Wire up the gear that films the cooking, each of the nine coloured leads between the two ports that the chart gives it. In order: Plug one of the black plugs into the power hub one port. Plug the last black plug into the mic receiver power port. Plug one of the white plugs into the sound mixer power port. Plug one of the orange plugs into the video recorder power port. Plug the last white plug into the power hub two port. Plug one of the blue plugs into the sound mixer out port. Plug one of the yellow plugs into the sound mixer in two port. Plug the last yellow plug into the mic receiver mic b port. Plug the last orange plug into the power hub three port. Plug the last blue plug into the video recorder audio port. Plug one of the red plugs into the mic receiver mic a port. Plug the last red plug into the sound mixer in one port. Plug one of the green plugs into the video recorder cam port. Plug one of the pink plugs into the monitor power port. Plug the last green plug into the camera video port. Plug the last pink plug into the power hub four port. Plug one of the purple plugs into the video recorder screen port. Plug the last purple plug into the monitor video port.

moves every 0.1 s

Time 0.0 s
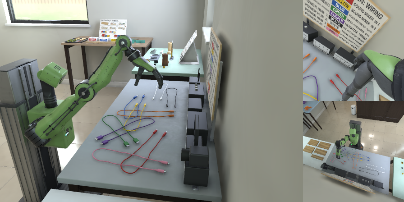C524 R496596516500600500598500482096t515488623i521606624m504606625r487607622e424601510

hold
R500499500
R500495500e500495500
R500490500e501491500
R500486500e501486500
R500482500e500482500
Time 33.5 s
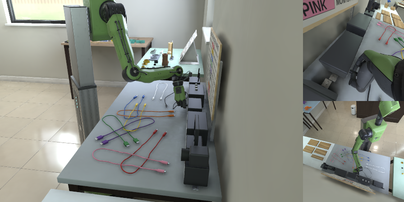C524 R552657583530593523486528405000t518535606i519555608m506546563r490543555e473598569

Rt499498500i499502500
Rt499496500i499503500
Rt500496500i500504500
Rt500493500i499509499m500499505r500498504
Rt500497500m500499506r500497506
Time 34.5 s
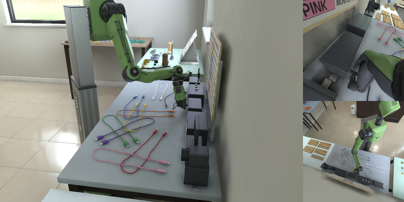C524 R552656583530593522487527405012t517528606i517566608m506544573r490540565e472598568

R483478493498500496500
R478475491498500493500m500500501
R478480491500501492500
R482487493501501493500
R490494497501500496500
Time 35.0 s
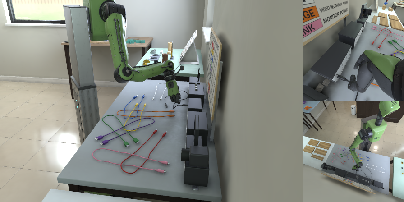C524 R542645579540589520489527404011t517528606i517566608m506543574r490540566e462595557

R497498500
R500500501
R500500500500500500500
hold
B500500496
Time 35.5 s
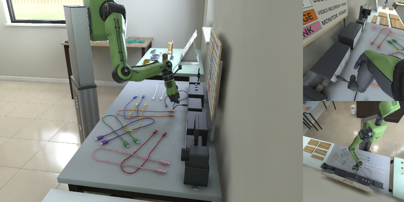C524 R542645579542589520489527404011t517528606i517566608m506543574r490540566e461595555

B500500489
B500500480
B499500471
B499500463
R499500499 B500500455
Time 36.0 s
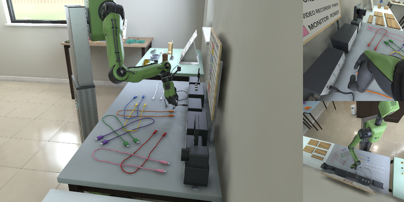C524 R538645569543589517482527405011t517528606i517566608m506543574r490540566e456595552

B500500448
B500500443
B499500437
R499500500 B499500431
B499500425
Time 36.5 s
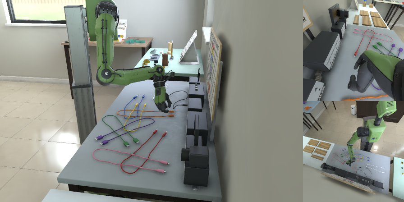C524 R522645544546589508462527411011t517528606i517566608m506543574r490540566e439595545

B500500421
B499500418
R500500500 B499500416
B499500414
B499500413
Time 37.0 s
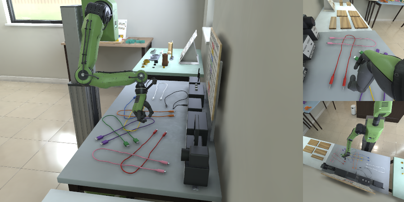C524 R493645516546589494438527427011t517528606i517566608m506543574r490540566e413595542

B499500414
B499499414
B499499416
B499499419
B499499421
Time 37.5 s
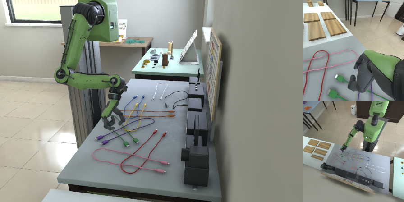C524 R456645498542589480418527449011t517528606i517566608m506543574r490540566e387594547

B499499426
B499499430
B499499436
B499499442
B499499449
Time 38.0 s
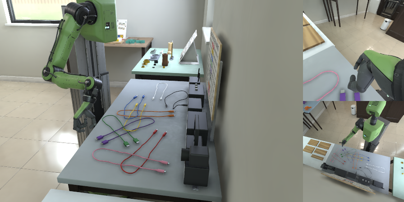C524 R423645492536589471408527470011t517528606i517566608m506543574r490540566e369594556

B499499456
R501499500 B499499464
B499499472
B499499480
B499499489
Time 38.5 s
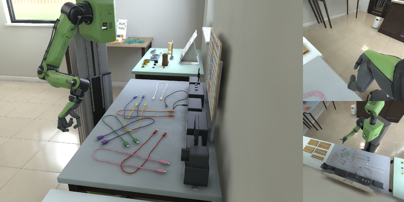C524 R406645493532589466405527482011t517528606i517566608m506543574r490540566e360595562

R501500500 B497499496
B489499500
B475499499
B461499493
B449500487
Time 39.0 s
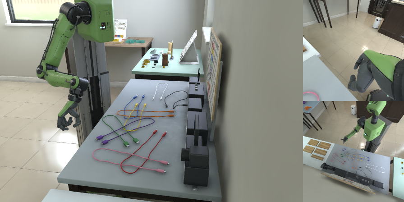C524 R403645498532589467406527480011t517528606i517566608m506543574r490540566e355595568

B442501486
B438502487
B438502489
B442502491
B450502492
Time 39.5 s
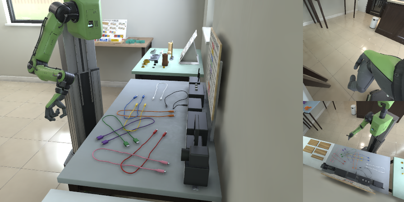C524 R379645521532589467406527481011t517528606i517566608m506543574r490540566e333595590

B462502493
B475502495
B490502497
B498502504
R502501498 B501502513
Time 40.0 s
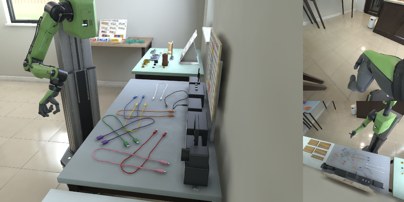C524 R370645529532589466405527482011t517528606i517566608m506543574r490540566e324595599

B501502522
R500499501 B501502529
B500502536
B500502542
B500502549
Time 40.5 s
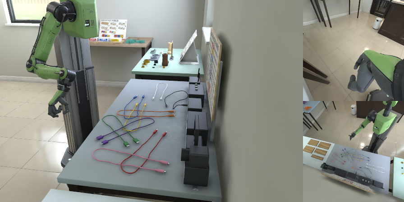C524 R384645529535589470408527472011t517528606i517566608m506543574r490540566e332595594

R501500500 B500502554
B500502560
B500502566
R501500500 B500502571
B500502575
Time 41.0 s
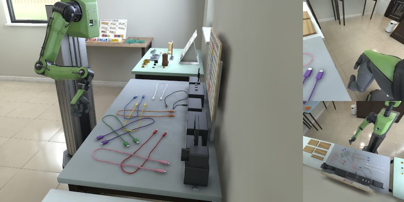C524 R415645533541589479416527452011t517528606i517566608m506543574r490540566e349595585

B500502578
B500502581
R500500501500499500500 B499502583
B499502586
B499502588
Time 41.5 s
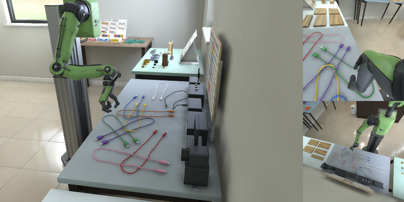C524 R452645549546589492434527430011t517528606i517566608m506543574r490540566e373595579

B500502588
B499503587
B499503587
B499503586
B499503584
